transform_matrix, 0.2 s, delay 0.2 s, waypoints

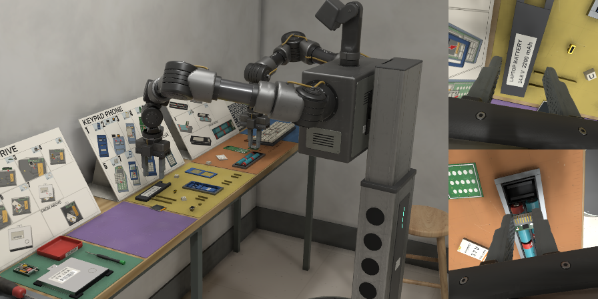R 479 -141 57, 0 0 -100, -99 -10 0, 23. L 580 360 68, 0 0 -100, -99 -15 0, 52. Base. Camera -670 1820 811, 52 -79 -32, -83 -55 1
right matrix: 0.104 -0.995 0.004 0.479 -0.995 -0.104 0.001 -0.141 -0.001 -0.004 -1.000 0.057; gripper: 0.023
left matrix: 0.153 -0.988 -0.001 0.580 -0.988 -0.153 0.001 0.360 -0.001 0.001 -1.000 0.068; gripper: 0.052
base: 0.000 0.000 0.000

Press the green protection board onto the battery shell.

right matrix: 0.110 -0.994 -0.002 0.481 -0.994 -0.110 -0.003 -0.167 0.003 0.003 -1.000 0.045; gripper: 0.013
